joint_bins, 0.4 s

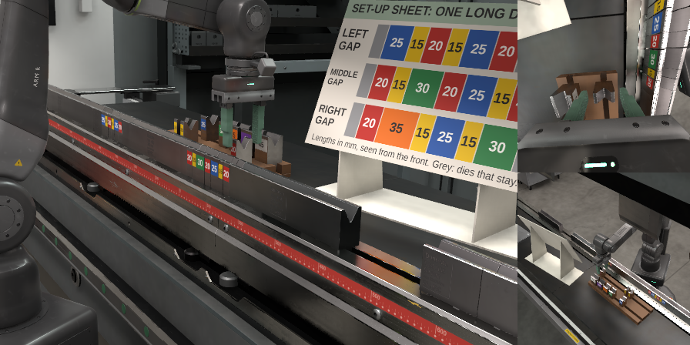R joints 22 21 80 0 79 94, 454 -234 83, 0 0 -100, -90 44 0, 55. Torso joints 349. Base. Camera -598 -863 339, 84 47 -25, 50 -87 3

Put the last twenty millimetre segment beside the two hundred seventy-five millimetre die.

128 133 140 128 111 128 127 128 128 128 128
